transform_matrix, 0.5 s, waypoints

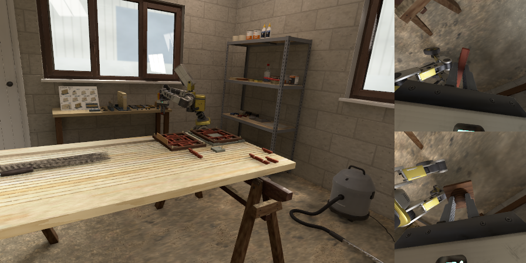R 311 39 877, 0 0 -100, 100 0 0, 24. L 298 333 862, 0 0 -100, 97 -26 0, 13. Base. Camera -14 2711 1312, -2 -97 -25, -100 0 6
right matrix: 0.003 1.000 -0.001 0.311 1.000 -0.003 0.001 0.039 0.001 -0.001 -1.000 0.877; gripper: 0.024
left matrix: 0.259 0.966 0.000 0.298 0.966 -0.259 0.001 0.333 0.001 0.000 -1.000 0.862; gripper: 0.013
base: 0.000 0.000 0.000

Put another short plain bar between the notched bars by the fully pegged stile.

right matrix: 0.003 1.000 -0.001 0.311 1.000 -0.003 0.000 0.039 0.000 -0.001 -1.000 0.878; gripper: 0.000
left matrix: 0.260 0.966 -0.001 0.298 0.966 -0.260 0.000 0.334 0.000 -0.001 -1.000 0.862; gripper: 0.000
base: -0.084 0.006 -0.134
